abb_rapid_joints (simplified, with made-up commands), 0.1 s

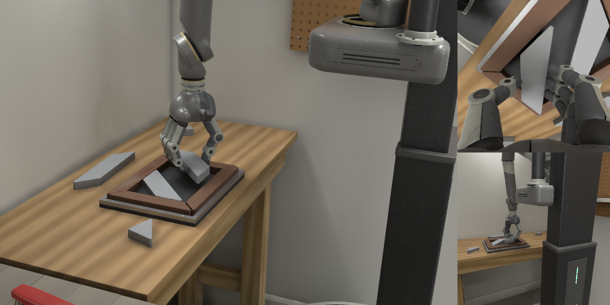R joints -27 53 -14 123 65 14 -98, 451 91 71, 0 0 -100, 70 71 0, 45, tips 0 -36 175, 30 33 178, 0 33 178, -30 33 178. Torso joints 883. Camera -153 1428 639, 33 -87 -35, -93 -36 3
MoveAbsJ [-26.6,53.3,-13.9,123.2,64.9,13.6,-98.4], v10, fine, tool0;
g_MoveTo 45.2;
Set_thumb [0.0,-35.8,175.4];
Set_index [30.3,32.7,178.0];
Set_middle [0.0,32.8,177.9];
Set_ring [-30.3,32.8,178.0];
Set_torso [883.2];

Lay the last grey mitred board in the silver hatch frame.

MoveAbsJ [-26.0,53.9,-12.6,122.8,63.8,12.7,-96.6], v60, fine, tool0;
g_MoveTo 30.7;
Set_thumb [0.0,-19.4,170.5];
Set_index [30.3,23.2,176.0];
Set_middle [0.0,23.2,175.9];
Set_ring [-30.3,23.2,176.1];
Set_torso [884.5];
